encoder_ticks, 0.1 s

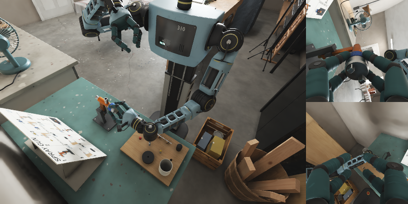R joints 59 54 -24 144 91 -72 139, 357 -52 1301, 40 76 -52, 67 -63 -40, 22, tips 19 -19 131, 19 19 131, -19 19 131, -19 -19 131. L joints 20 4 -29 72 -76 65 -109, 460 -104 1000, -2 -100 0, -29 0 96, 21, tips 20 17 130, 19 -20 130, -19 -18 130, -19 18 130. Torso joints 802. Base. Camera 732 281 1559, -56 -34 -75, -56 83 4
2720,2667,1771,3687,3085,1227,3628,22,19,-19,131,19,19,131,-19,19,131,-19,-19,131,2276,2096,1719,2866,1182,2793,805,21,20,17,130,19,-20,130,-19,-18,130,-19,18,130,802,0,0,2048

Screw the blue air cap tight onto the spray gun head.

2720,2667,1771,3687,3085,1227,3628,22,19,-19,131,19,19,132,-19,19,132,-19,-19,132,2276,2097,1719,2866,1182,2794,804,28,20,23,130,19,-24,130,-19,-23,130,-19,23,130,802,0,0,2048
